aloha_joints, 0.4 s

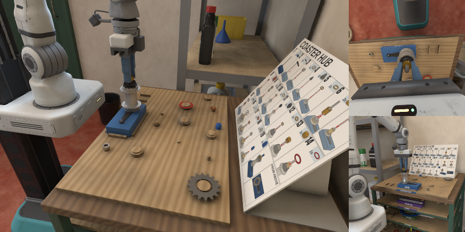R joints 17 -1 124 0 57 -16, 405 -106 1011, 0 0 -100, 2 100 0, 22. Torso joints 431. Camera 618 -668 1241, -11 84 -52, 99 16 4
[0.299, -0.021, 2.163, 0.002, 1.001, -0.279, 0.20, 0.431]

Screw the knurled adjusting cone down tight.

[0.304, -0.022, 2.165, 0.007, 1.002, 0.584, 0.15, 0.431]
